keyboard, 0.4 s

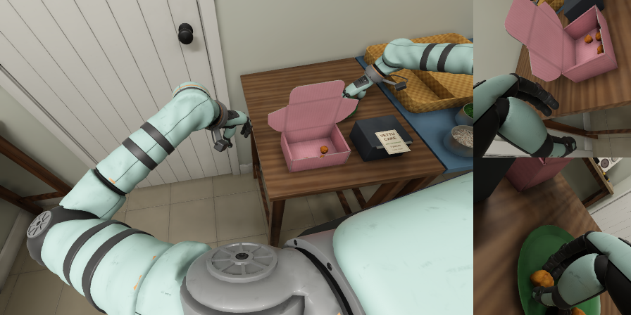R 343 591 643, -1 100 7, -99 0 -13, 20, tips 13 23 105, 17 56 106, 4 55 106. L -41 461 406, -6 100 6, -74 0 -67, 40, tips 12 -13 104, 18 -65 105, 4 -66 105. Base. Camera 614, -8 80 60, 100 9 0

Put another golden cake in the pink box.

R> r4 x16 thumb 0 7 0 index 0 -4 0 middle 0 -5 0
